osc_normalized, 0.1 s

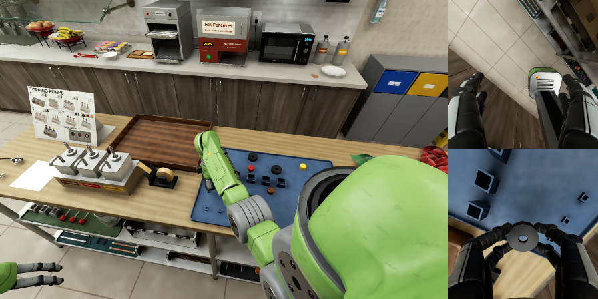R 554 -291 74, 1 0 -100, -96 26 -1, 34, tips 20 -25 146, 18 25 145, -18 25 145, -18 -26 146. L 470 318 189, 0 0 -100, 0 -100 0, 126, tips 18 74 147, 18 -74 147, -18 -74 147, -18 74 147. Base. Head -35 45. Camera 101 -47 803, 58 -41 -71, -57 -82 0

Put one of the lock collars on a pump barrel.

[0.001, -0.003, 0.156, 0.000, 0.000, 0.000, 0.70, 0.000, 0.000, 0.000, 0.000, 0.000, 0.000, 0.000, 0.000, 0.000, 0.000, 0.000, 0.000, 0.000, 0.000, 0.000, 0.000, 0.000, 0.000, -1.00, 0.000, 0.000, 0.000, 0.000, 0.000, 0.000, 0.000, 0.000, 0.000, 0.000, 0.000, 0.000, 0.000, 0.000, 0.000, 0.000, 0.000]
